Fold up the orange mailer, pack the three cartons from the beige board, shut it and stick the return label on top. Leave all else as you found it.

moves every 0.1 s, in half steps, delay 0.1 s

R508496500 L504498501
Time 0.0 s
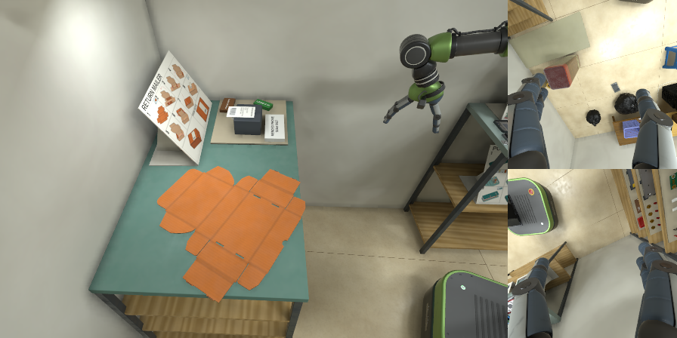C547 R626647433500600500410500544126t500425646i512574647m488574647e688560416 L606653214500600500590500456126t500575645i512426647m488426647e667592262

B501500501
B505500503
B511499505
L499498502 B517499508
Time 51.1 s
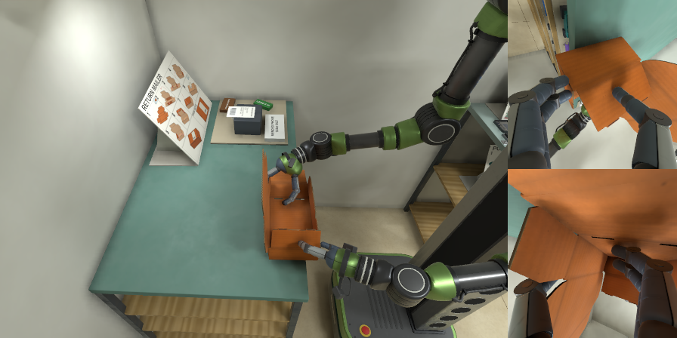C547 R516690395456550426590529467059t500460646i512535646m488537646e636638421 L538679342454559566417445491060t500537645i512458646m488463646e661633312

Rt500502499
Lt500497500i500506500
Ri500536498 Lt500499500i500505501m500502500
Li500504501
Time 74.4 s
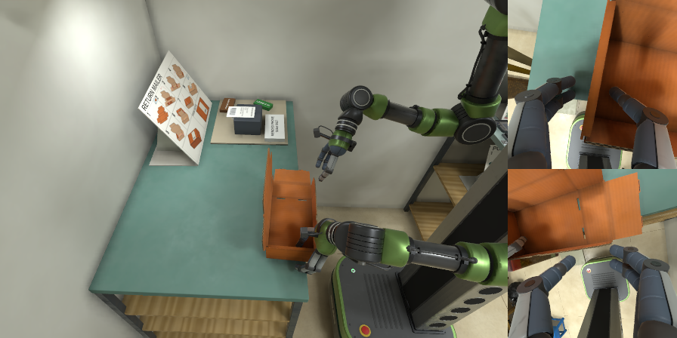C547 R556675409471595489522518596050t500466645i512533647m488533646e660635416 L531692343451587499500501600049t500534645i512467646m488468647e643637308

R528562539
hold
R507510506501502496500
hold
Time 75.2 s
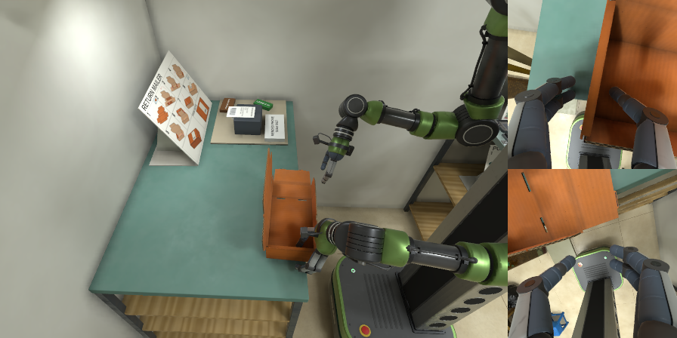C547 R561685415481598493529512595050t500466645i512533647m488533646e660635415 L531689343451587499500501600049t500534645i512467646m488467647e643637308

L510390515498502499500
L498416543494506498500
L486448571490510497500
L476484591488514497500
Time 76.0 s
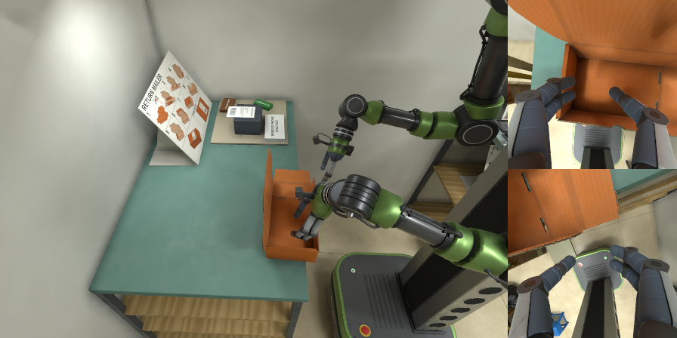C547 R560685415481598493529512595050t500466645i512533647m488533646e660635415 L528676360453588497509508599049t500534645i512467646m488467647e631638311

L486596504
L489582501
L494564500
L496546499
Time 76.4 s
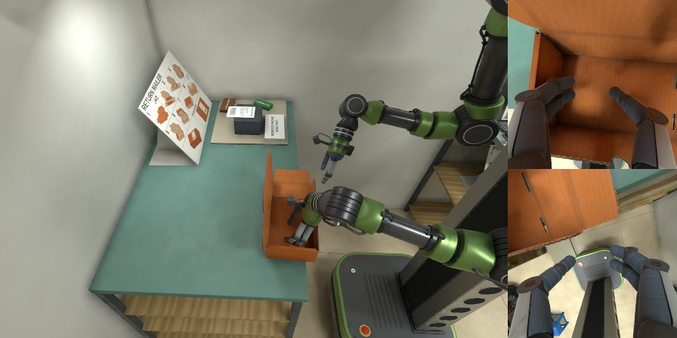C547 R561685415481598493529512595050t500466645i512533647m488533646e660635415 L525691361453588497510509599049t500534645i512467646m488467647e629638312

L500534500
L503526497500500500500
L503526497t500502501
hold
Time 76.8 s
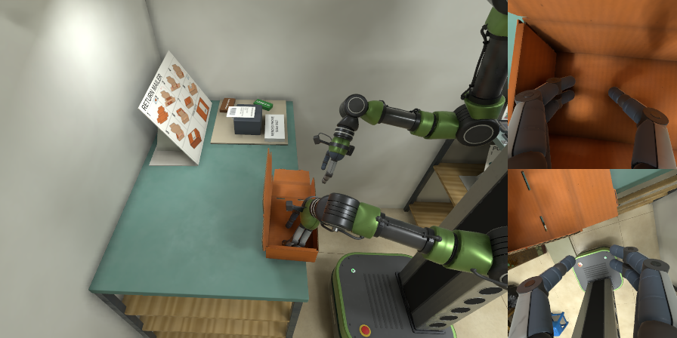C547 R561685415480598493529513595050t500466645i512533647m488533646e660635415 L525693362451587497510508599048t500532644i512467646m488466646e628637312

Lt500503502
Lt500504502
hold
R492498500 Lt500505502m500502501
R481496503500498500500
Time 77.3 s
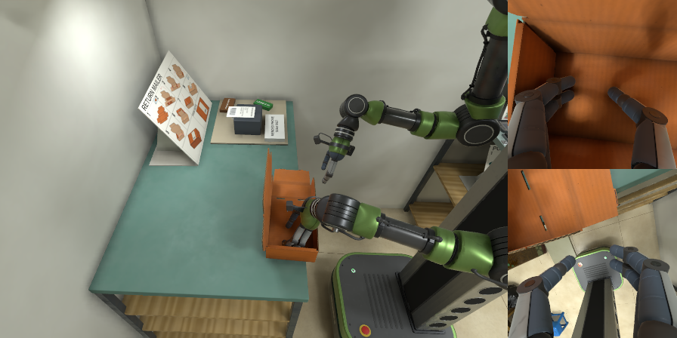C547 R561685415480598493529513595050t500466645i512533647m488533646e660635415 L525693362451587498510508599048t500532645i512467646m488466646e629638312

R461500506 Lt500506502
R440508508501496498500 Lm500502502
R419514500497498495500 Lt500506502
R404512485493498490500 Lt500507502m500502502
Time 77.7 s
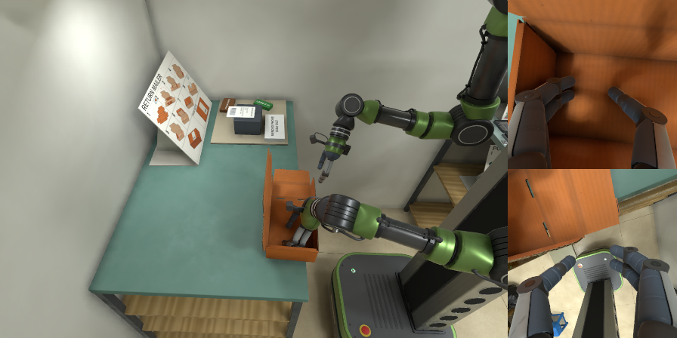C547 R555685416481598493528512595050t500466645i512533647m488533646e652636417 L525693362451587498510508599048t500532645i512467646m488467646e629638312

R405514463488500482500
R418518437485500473500
R441522423489500466500t500499500 Lt500507501
R468524416497498460500 Lt500508501
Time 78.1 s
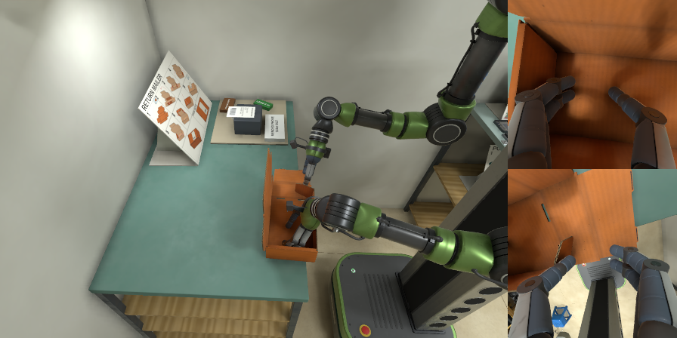C547 R542688410491599486529516594049t500467645i512533647m488533646e634638421 L525693362451587498510508599048t500533646i512467646m488467647e629638312

R494522419509498459500
R515516425522496460500
R521510441523496469500t500499500 Lt500508502m500501501
R514506465
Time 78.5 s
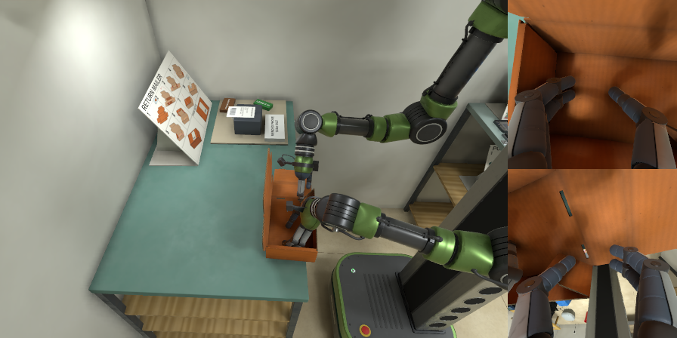C547 R541691397514599492530504595050t500466645i512533647m488533646e624637420 L525693361451587497510508599049t500533645i512467646m488467647e629638312

Lt500509501
Lt500509501
Rt500499500
hold
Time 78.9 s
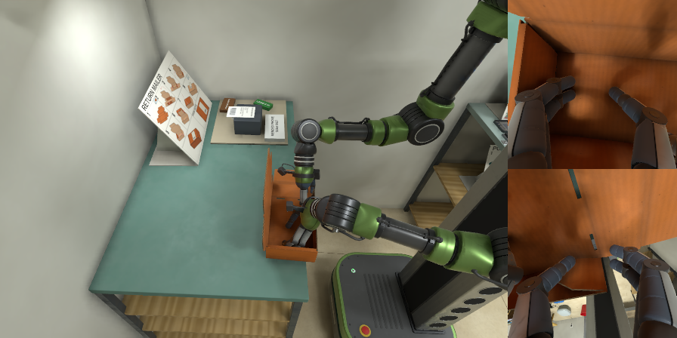C547 R543692394519598497529497596050t500466645i512533647m488533646e623636419 L525693361451587498510508599049t500533645i512467646m488468647e629638312

Rt500499501
Lm500500501
hold
R498502499 Lm500499500
Lt500509501
Lt500510502
Rt500500499 Lm500499501
R498502501
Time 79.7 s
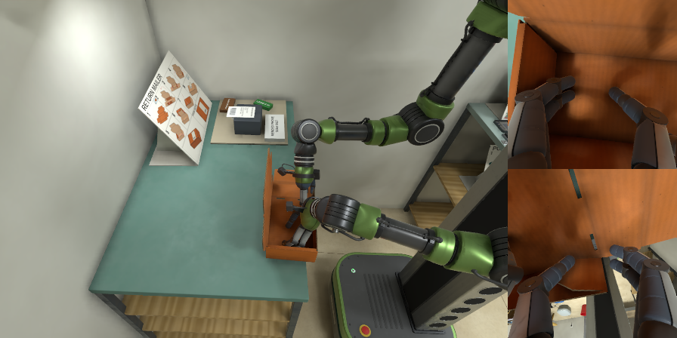C547 R543692394519598497529498596051t500465646i512533647m488533646e623636419 L524693361451587498510507599049t500533645i512467646m488467646e629638311

hold
R496500505
R486494519491502510500 L502526499t500511502
R477482537482504518500 L502524499
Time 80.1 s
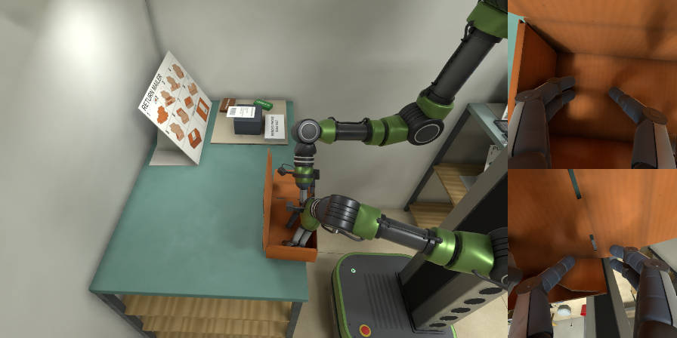C547 R542692395518598496529499596051t500465645i512533647m488533646e623636420 L525693361451587499510507599049t500533645i512467646m488467646e629638311

R472456540479506521500 Lm500499502
R473428536484508518500
R476412533487514517500
R480412536489524518500 Lt500511501m500498501
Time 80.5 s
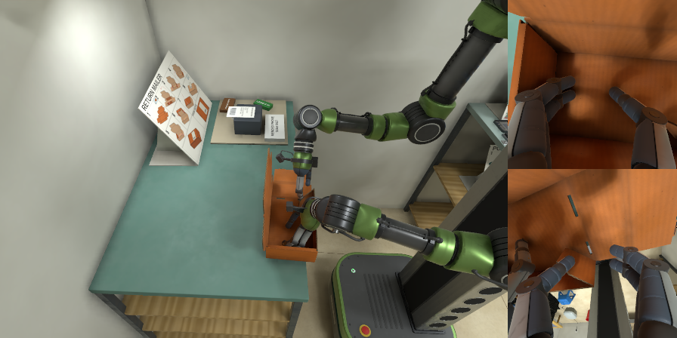C547 R538682401506599486533511594051t500465645i512533647m488533646e625637421 L525693361452587498510508599049t500533646i512467646m488468647e629638311

R481426545487534517500
R481442551485540515500 Lt500512501m500497501
R481462559483544508500
R478480562481544503500
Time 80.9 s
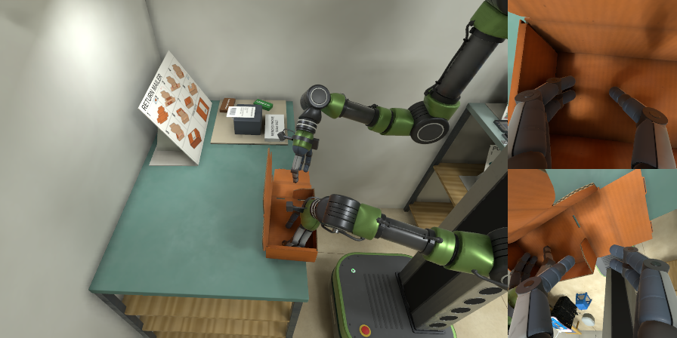C547 R535672408494597478550522584051t500465645i512533647m488533646e630637422 L525693361452587498510508599049t500534646i512467646m488468646e629638311

R477500566480546498500
R478518564477544493500
R478536562477542487500 Lm500496501
R476550556476540483500
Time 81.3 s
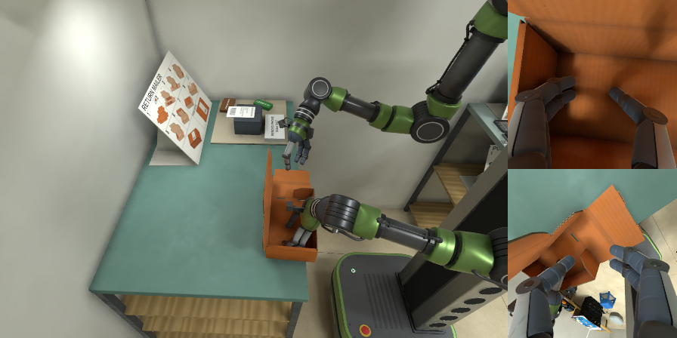C547 R532673418490594468569530566051t500465645i512533647m488533646e630637423 L525693361452587498510508599049t500534646i512467646m488468646e629638311

R466558547480534482500
R453562534482528484500
R436560521487520488500
R427554507490516491500
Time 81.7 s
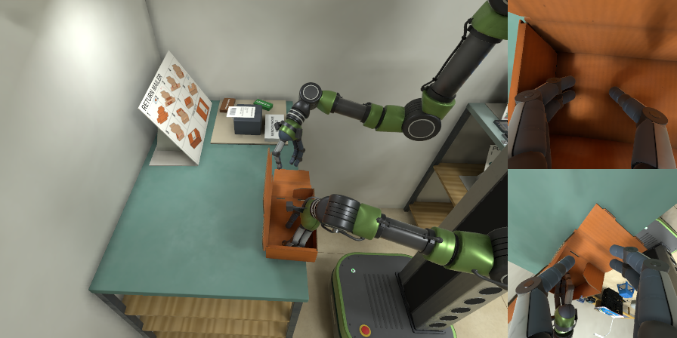C547 R525682424493591459582529550051t500465645i512533647m488533646e624636426 L525693361452587498510508599049t500534645i512467646m488468646e629638311

R448542479 Lm500495501
R482530453498506499500 Lt500513501m500495502
R528518444503504511500
R564510450507504521500
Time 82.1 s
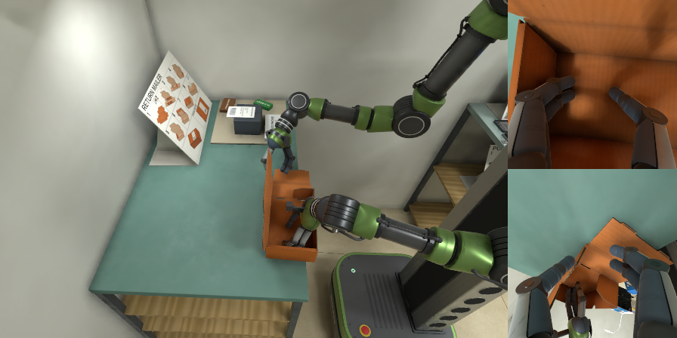C547 R520688419492590457584529546051t500465645i512533647m488533646e621636426 L524693361452588498510508599049t500534645i512467646m488467646e629638311

R573504454514500531500t500501500
R562502457521498535500
R542500460528492535500
R527500464528486533500
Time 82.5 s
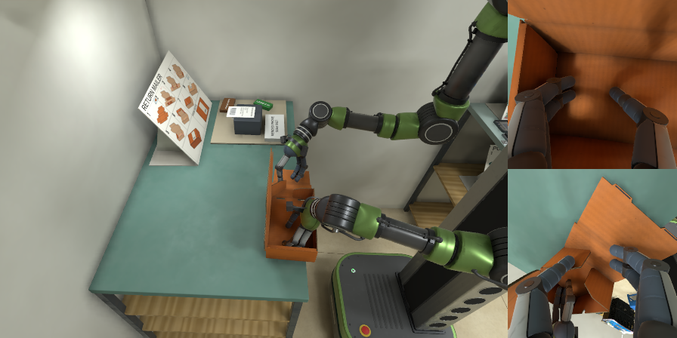C547 R530688412476591467578539550051t500465645i512533647m488533646e640638420 L524693361451587498509508599049t500534645i512467646m488468647e629638312

R513502468529478529500 Lm500494501
R504502472530472525500
R497502474531468523500
R496502476531466521500t500500501 Lm500493502
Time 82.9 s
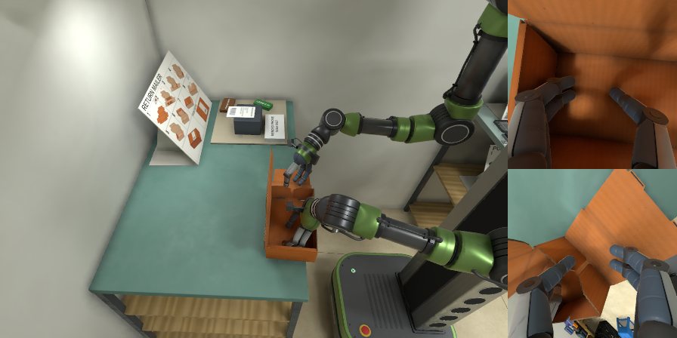C547 R531688408466591478564540566050t500466645i512533647m488533646e646637419 L524693361451587498510508599049t500534645i512467646m488468646e629638312

R493502475532466519500
R489502474534466520500
R482502474534468518500
R478502473535468516500 Lt500513502
